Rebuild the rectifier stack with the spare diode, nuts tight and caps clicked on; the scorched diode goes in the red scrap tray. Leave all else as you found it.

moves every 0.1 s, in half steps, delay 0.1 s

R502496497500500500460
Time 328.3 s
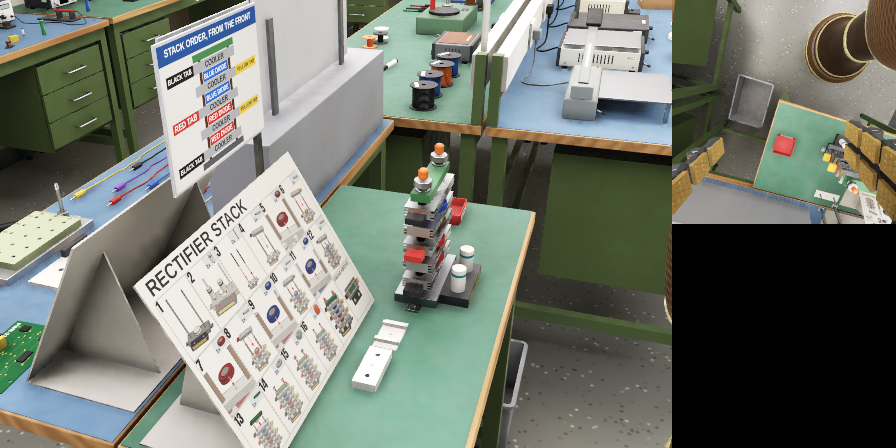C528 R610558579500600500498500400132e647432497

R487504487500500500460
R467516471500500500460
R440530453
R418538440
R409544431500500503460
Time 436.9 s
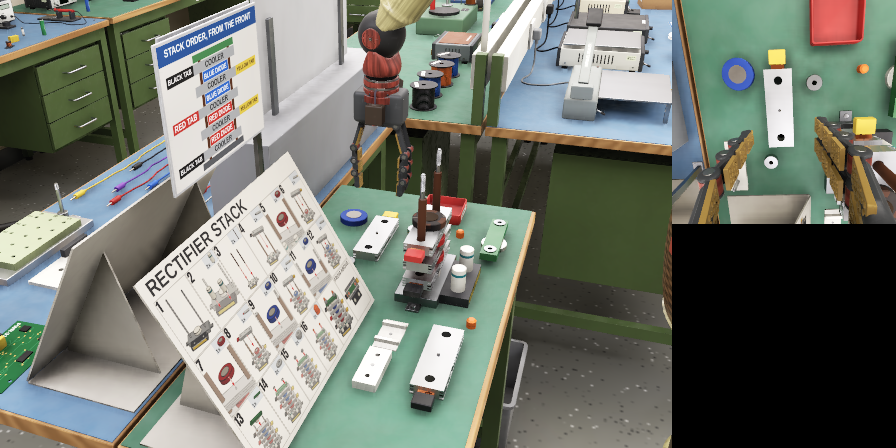C528 R518633550500600501594501465073e583485510

R528380448
R535388436
R546410419
R552438406
R553490404
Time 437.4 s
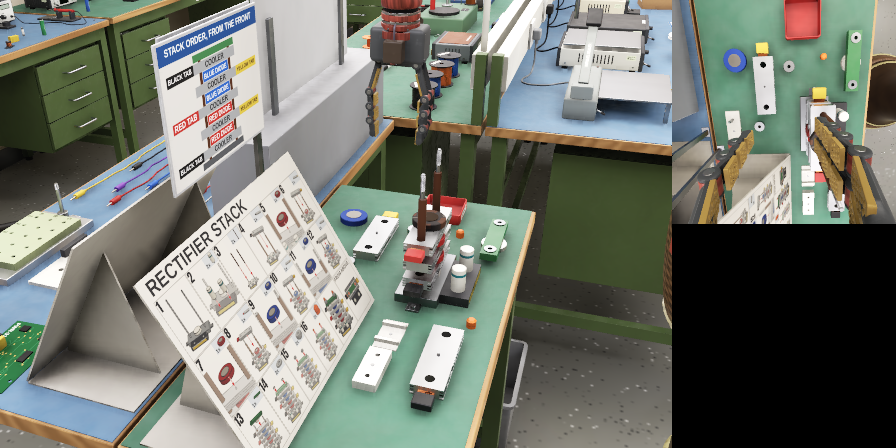C528 R527606534499600501594501465073e597461496

R548536413
R537582435
R522606459
R513616480
R505604494499500502460
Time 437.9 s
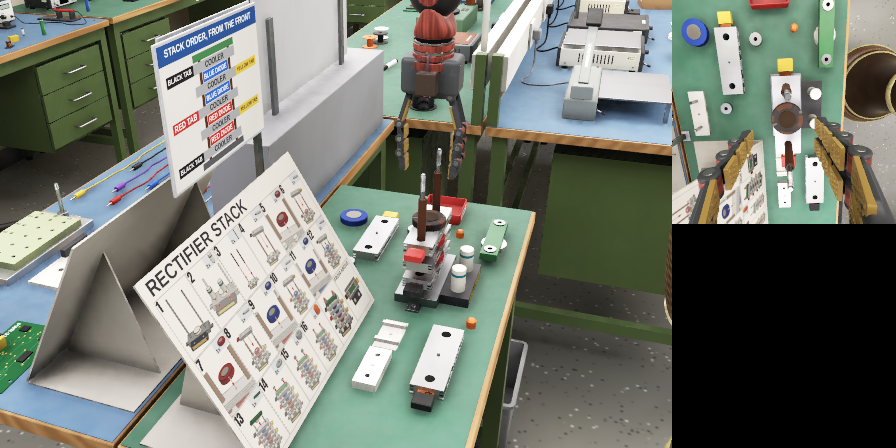C528 R536623517501600500594499465073e591469493

R504574498499500502460
R504542498502500501460
R504516498502500501500
hold
R501498498500500500460
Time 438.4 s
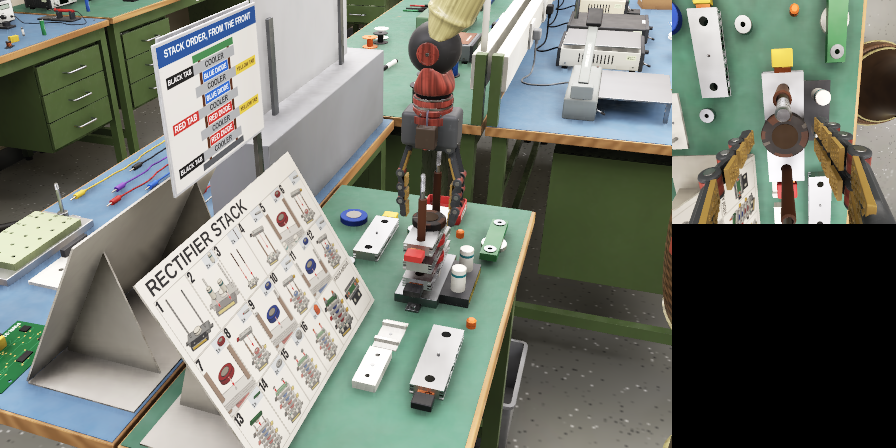C528 R537638517501600500594499465067e586477495

R500498500500500500460
R501498498500500500460
R503498500500500500490
R503498500500500500490
R503498500500500500490
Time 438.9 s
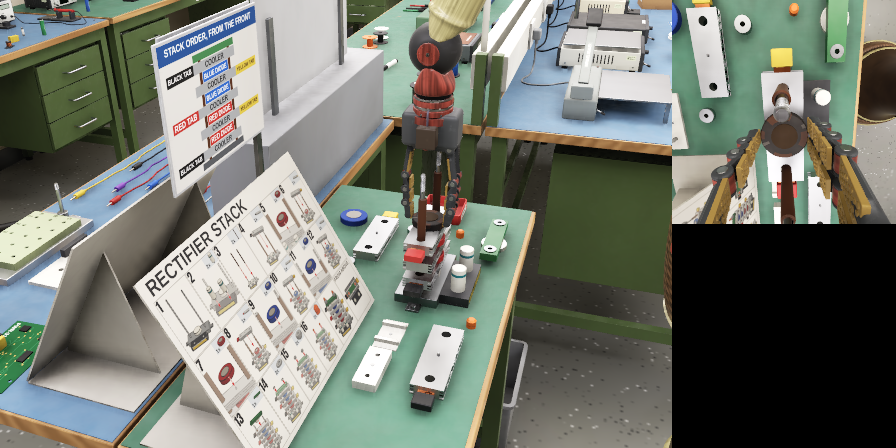C528 R536638517501600500594499465056e586477495

hold
hold
R502470497
R502438497
R500402500
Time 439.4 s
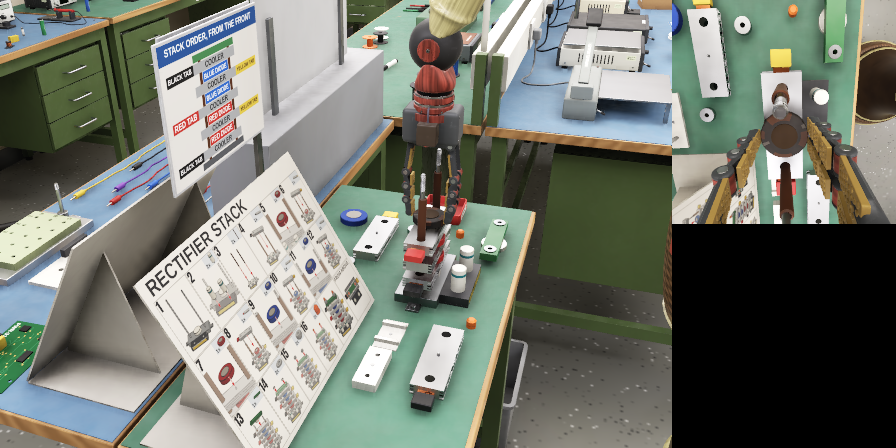C528 R536632517501600500594500465056e588473494

R504382501
R505372509
R508376519
R510390539
R514410560500498500500
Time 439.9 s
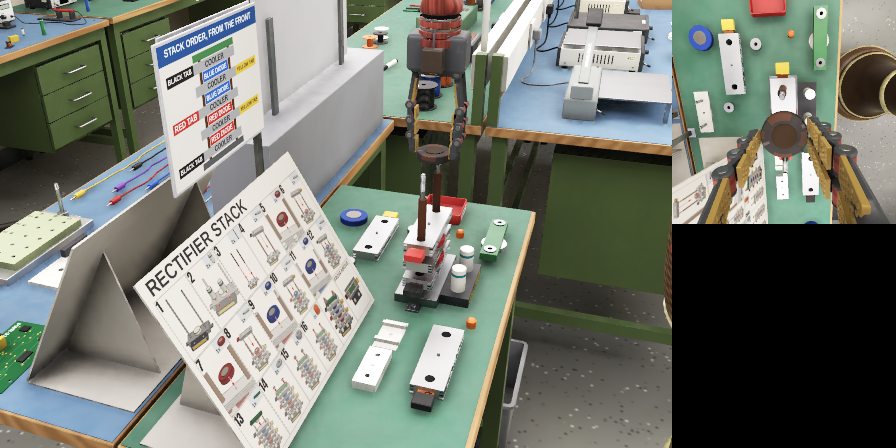C528 R538604520500600500594500465056e600458490

R521450586
R526490602
R529528605
R526552602
R528570594503498500500
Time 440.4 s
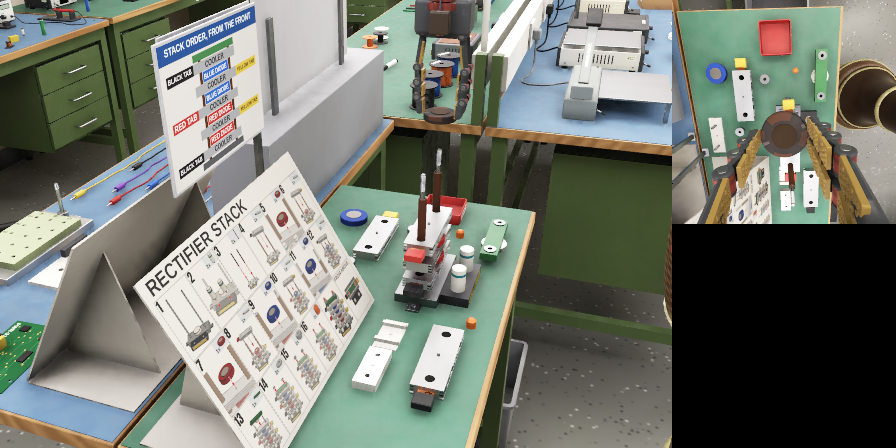C528 R544602547500600499594499466056e605458504

R526578587
R523584580
R522588576
R522592571502498501500
R521596567
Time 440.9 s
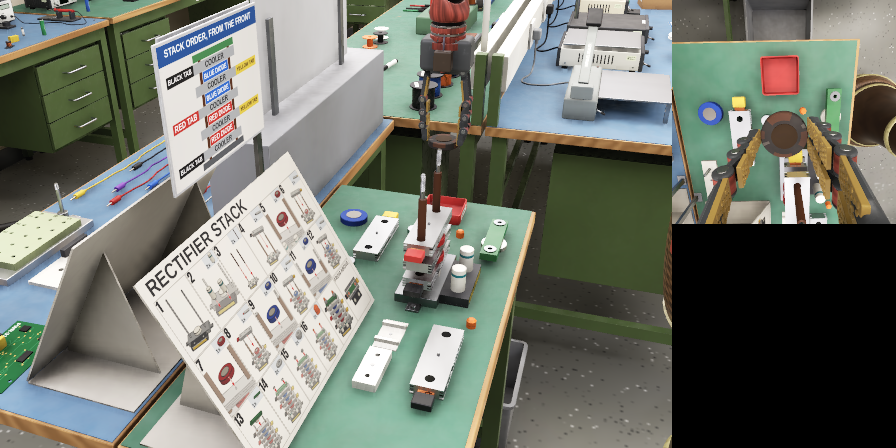C528 R550626569501600499595499468056e600477522

R517600562
R515600552
R511590534
R506570518
R502538504
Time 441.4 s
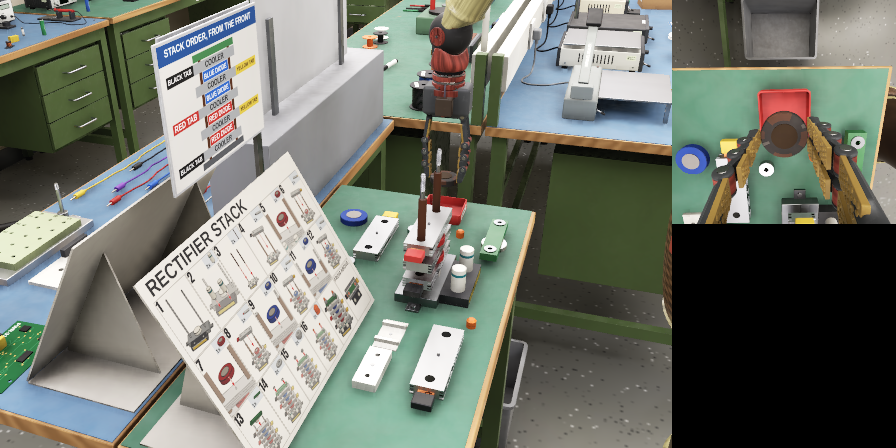C528 R553651581501600499595499468056e597498534

R501508498
hold
hold
R502516497
R502534494500502500500
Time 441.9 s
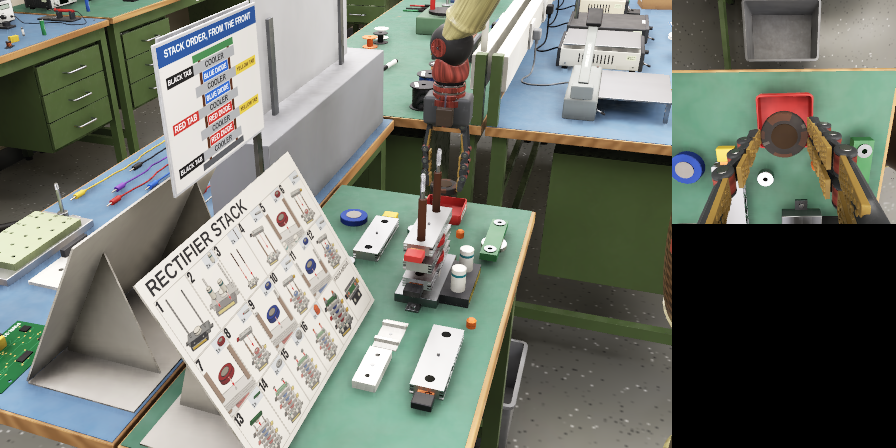C528 R553654581500600500595500468056e596500534

R503542492
R501534498
R502524497
R502514497502500501512
R501504498
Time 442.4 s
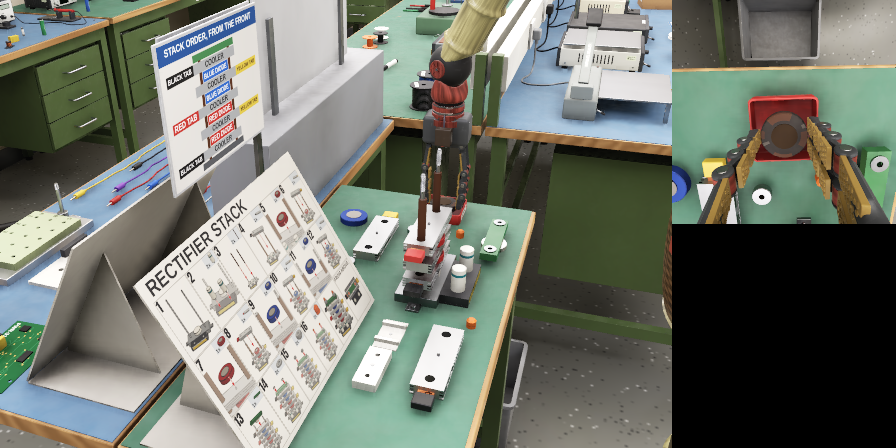C528 R553664581500600500594500467056e595507536

hold
hold
hold
hold
hold
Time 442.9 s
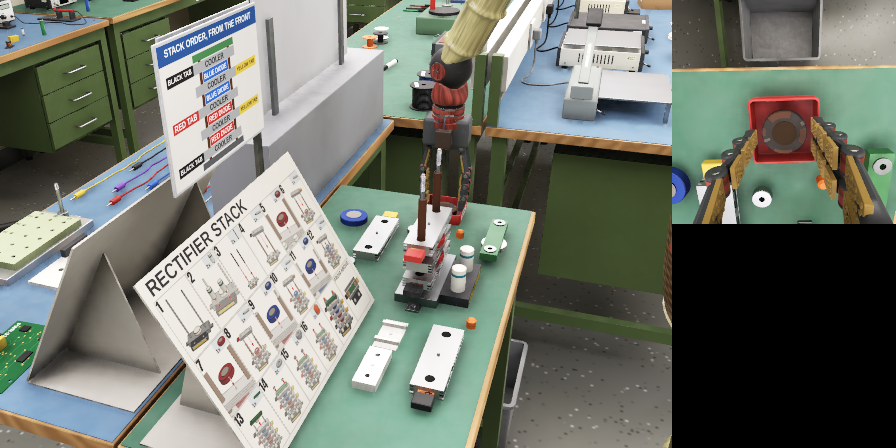C528 R553664581500600500594500467068e595508536

hold
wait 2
R502466497
R502432494500500500505
R499396489
R498382473
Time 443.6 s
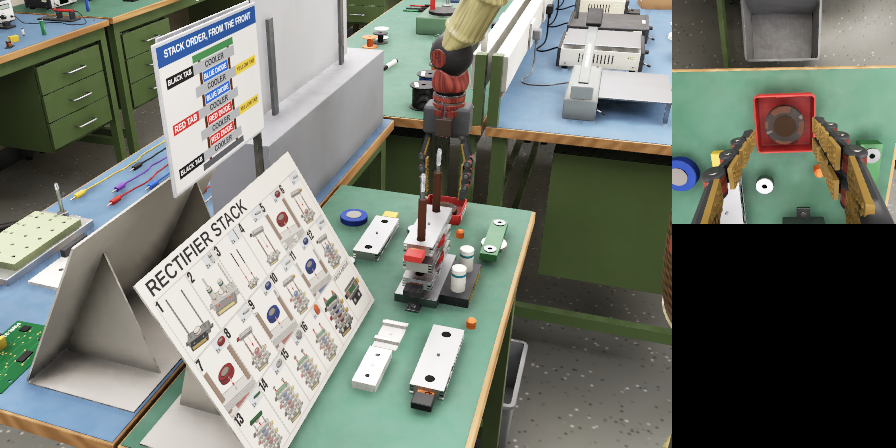C528 R553652580500600500594500467069e597497533

R492376458
R490384441
R487394426
R483406412
R481418398498502499500
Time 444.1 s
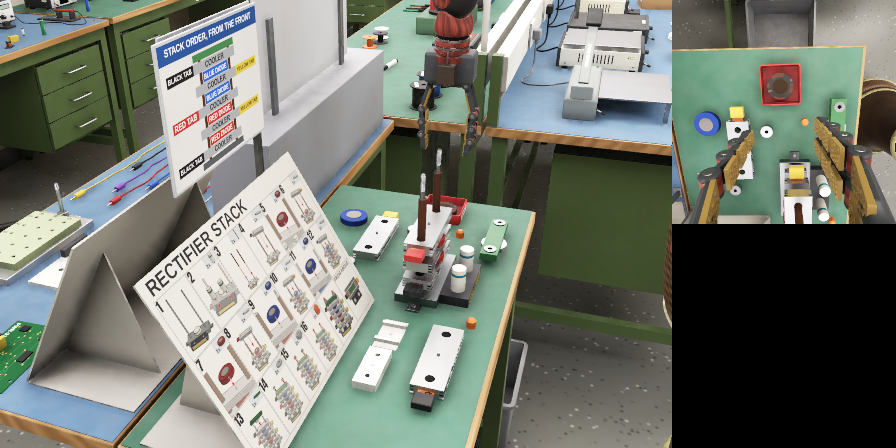C528 R549623564500600501594501467073e601473517

R480430390
R478442383
R476454379
R476464376
R476472373
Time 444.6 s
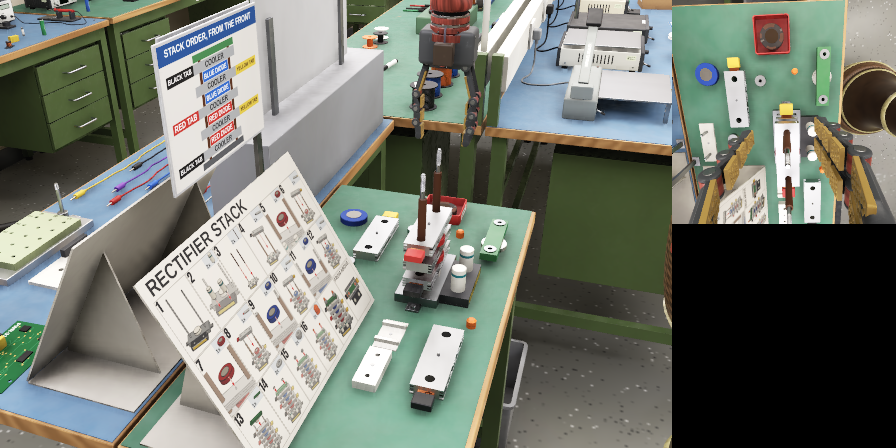C528 R543609534500600501594501466073e602459498

R475480370
R475488370
R475494370
R475498370
R475504370
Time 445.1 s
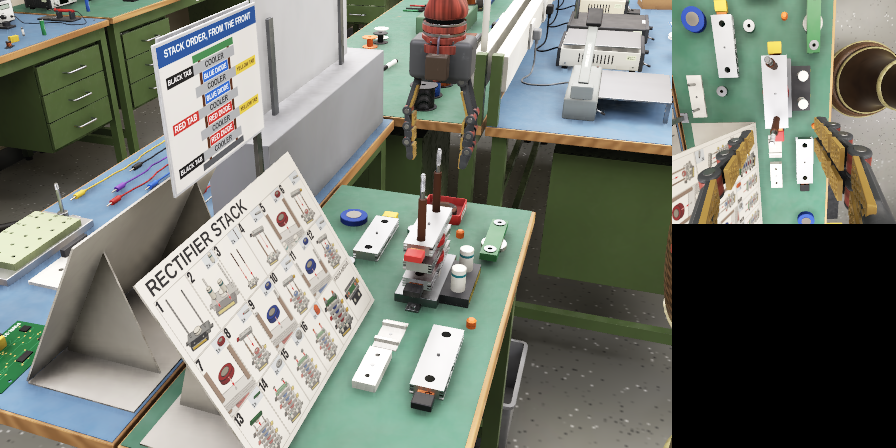C528 R536606500500600501594500466073e600455480

R474510372
R474514372
R476520373
R477524375
R476528376
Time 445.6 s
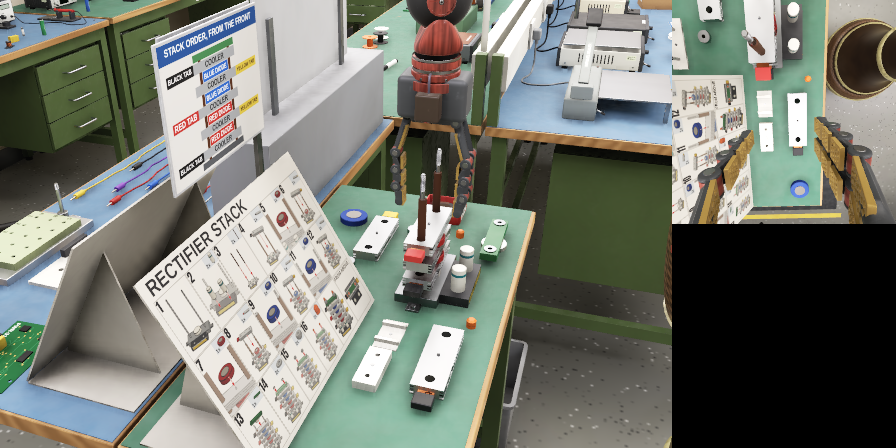C528 R529611466500600502594500466073e594458464

R475534378
R476540379497500500500
R476544382
R477548385
R479554389
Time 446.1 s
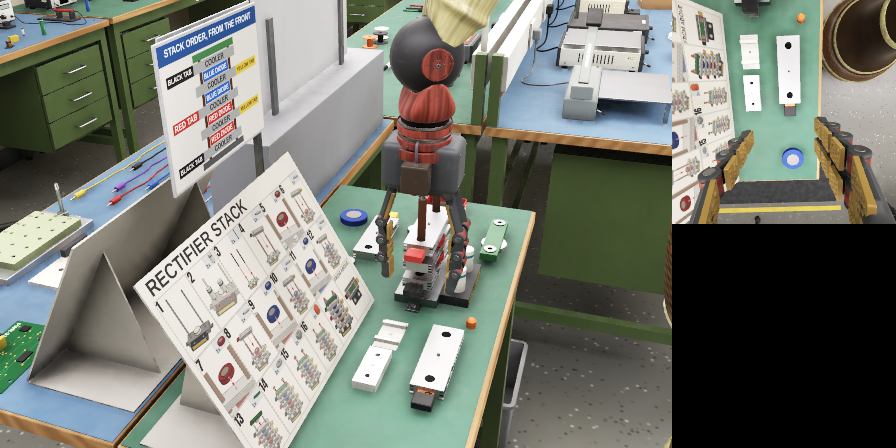C528 R522622434501600502594500466073e585469446

R479562391
R480572397
R481582405
R485596422
R490604441e456600452
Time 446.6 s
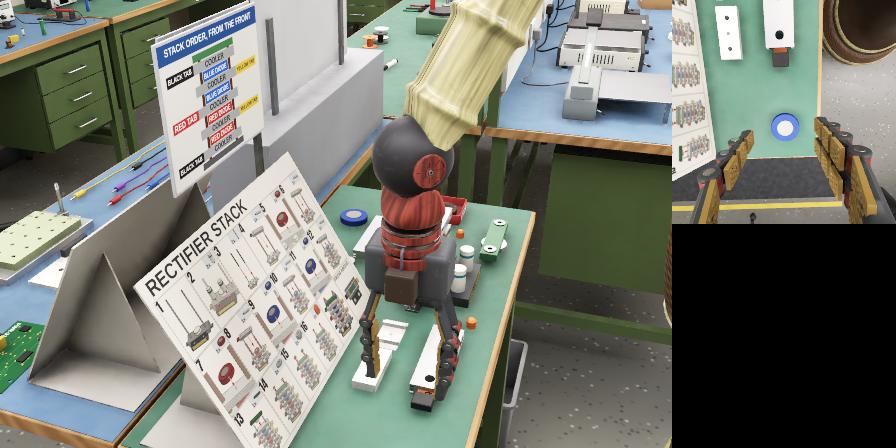C528 R517643408501600502594500466073e576488430

R496598469e461592469
R500578490e470574484
R504546501
hold
R502498501499502502500
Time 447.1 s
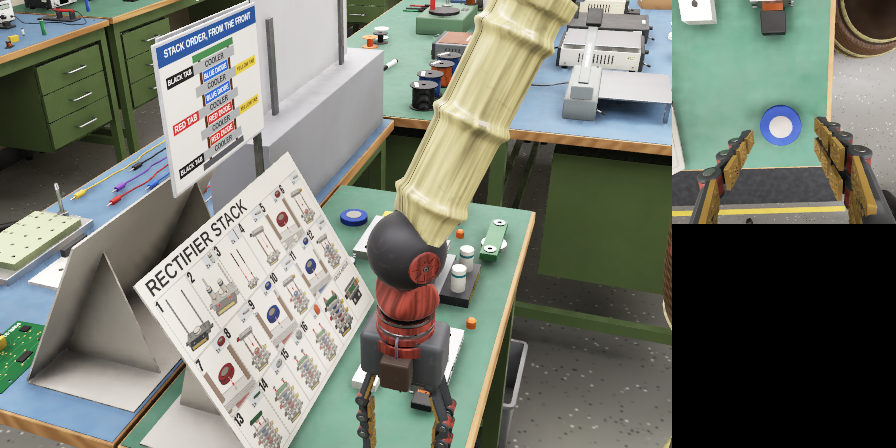C528 R516660404500600501594500466073e570502425

hold
hold
hold
hold
R502496504
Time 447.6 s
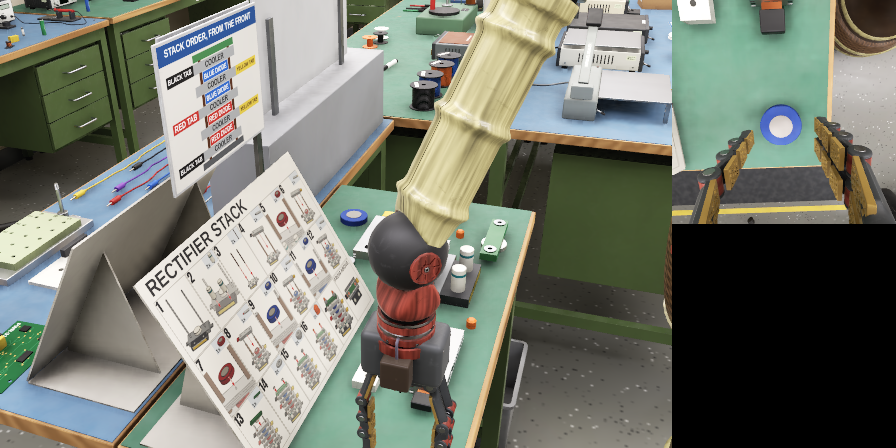C528 R516660404500600501594500465073e570502425

R503496505
hold
hold
hold
R499520504
R497540508500500500460
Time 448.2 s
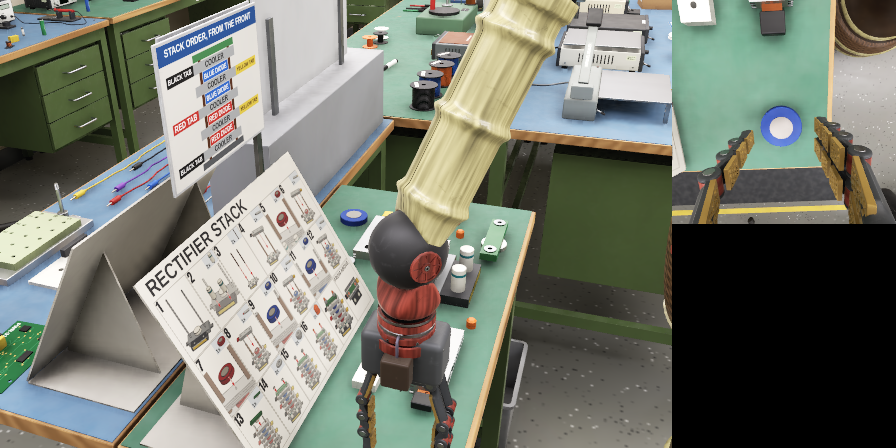C528 R516661404500600500594500465073e570503425

R499542507500500500460
R500528503499500502460
R503512502
hold
R502494501500500500460
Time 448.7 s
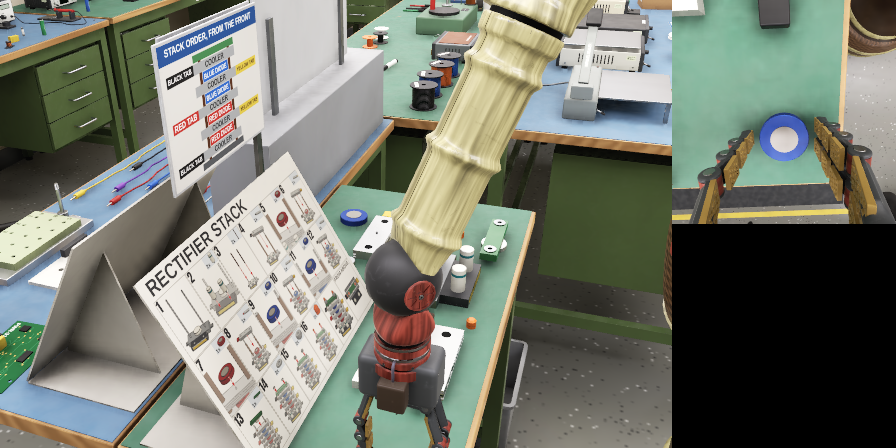C528 R516670405501600500594500465072e568510425

R502496501500500500460
R502498501500500500460
R502498501500500500490
R502498501500500500490
R502498501499500502490
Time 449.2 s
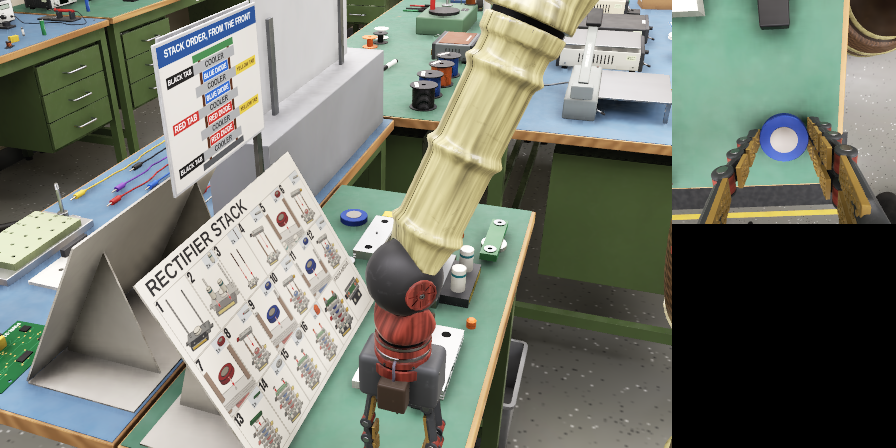C528 R516669405501600501594500465056e568510425

hold
hold
R502466504
R504432508
R505398522
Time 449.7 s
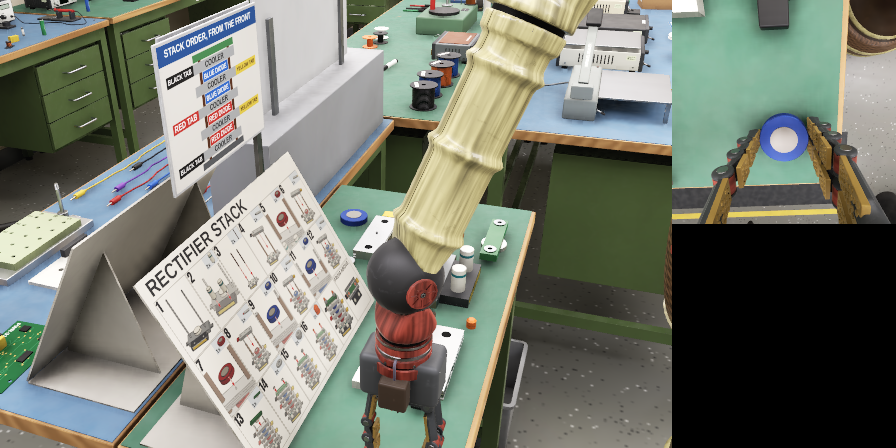C528 R516665405500600500594500465056e569504426

R513382541
R512378558
R515384571
R516392579
R517396585
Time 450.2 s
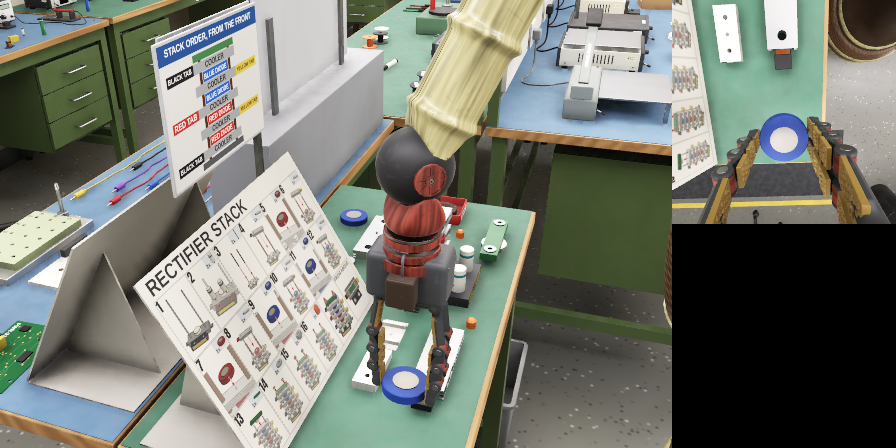C528 R518636419499600499594501465056e579478438

R520402590
R521408596
R522412601
R523418605
R523424610
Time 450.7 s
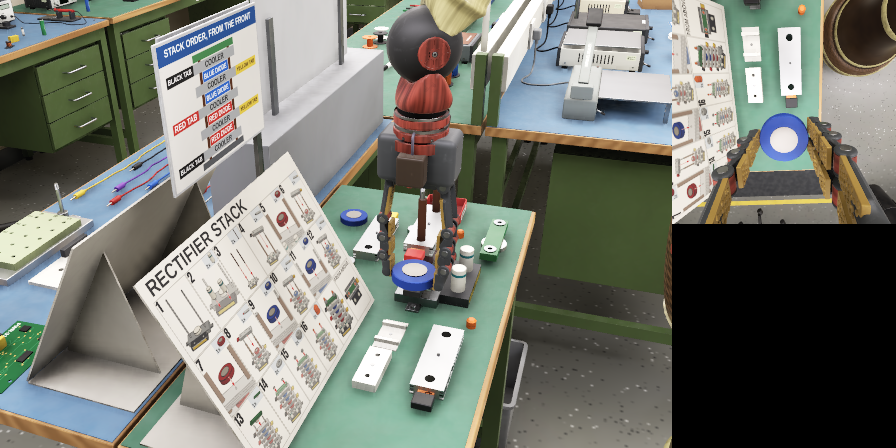C528 R523612443499600499594500465056e591459454

R523428613
R525434617
R525442620
R525452622
R524462627
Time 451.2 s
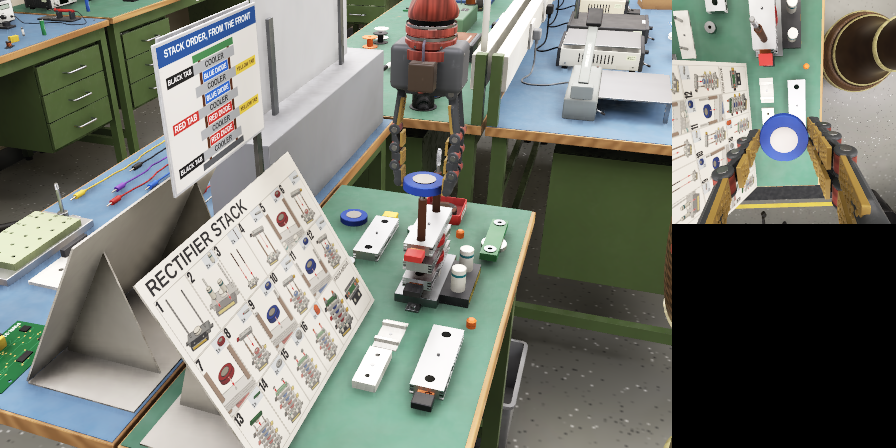C528 R528596473499600499594500465056e603449469

R526480631
R525500630
R524530621
R524558608
R518588583
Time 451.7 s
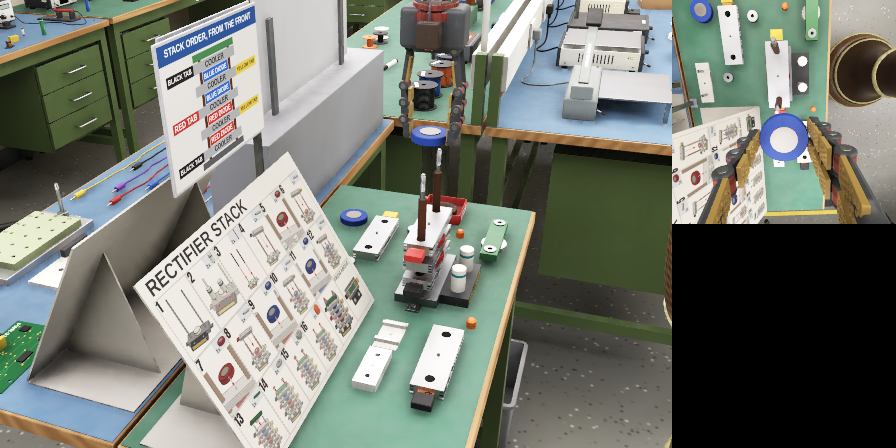C528 R534595503500600499594500465056e604450481

R514610557
R508622532
R506620512
R503600502
R503574500
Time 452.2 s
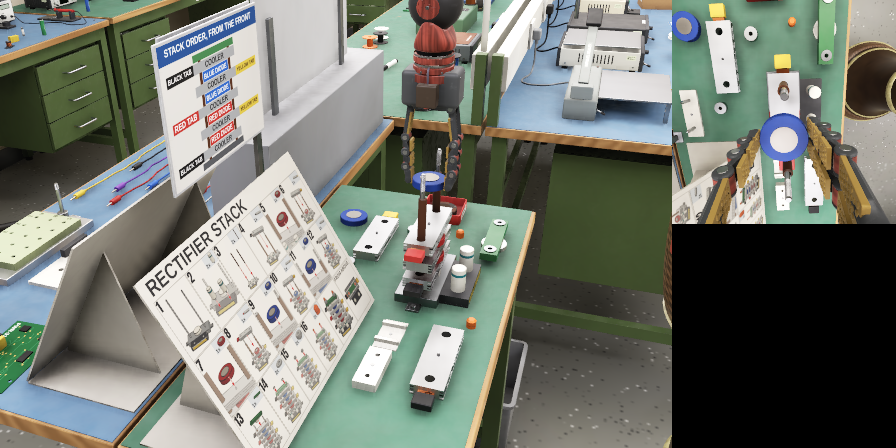C528 R536627517501600499594499465056e589471495

R503538500
R504512498
hold
hold
hold
